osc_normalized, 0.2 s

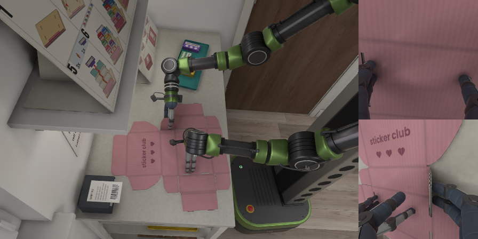R 642 -108 860, 7 47 -88, 3 -88 -47, 41, tips 0 -29 145, 12 29 147, -12 29 147. L 566 21 816, 0 1 -100, 0 -100 -1, 126, tips 0 75 145, 12 -75 147, -12 -74 147. Base. Camera 711 508 1823, -10 -55 -83, -99 8 7

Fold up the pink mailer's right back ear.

[0.005, 0.140, -0.012, -0.002, 0.062, -0.001, 0.37, 0.000, 0.000, 0.000, 0.000, 0.000, 0.000, 0.000, 0.000, 0.000, 0.000, 0.000, 0.000, 0.000, 0.000, 0.000, -0.86, 0.000, 0.000, 0.000, 0.000, 0.006, -0.004, 0.000, 0.000, 0.000, 0.000, 0.000, 0.000]
